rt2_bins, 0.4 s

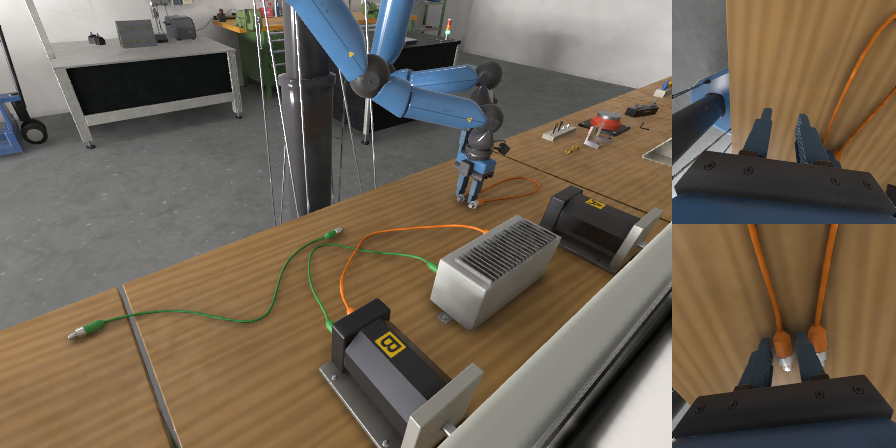R 404 202 15, 0 0 -100, 100 -6 0, 33. L 305 315 86, 0 0 -100, 100 -2 0, 33. Base. Camera 886 -642 546, -64 49 -59, 60 80 2

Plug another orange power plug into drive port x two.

0 128 128 128 128 128 128 255 128 128 128 128 128 128 166 128 128 128
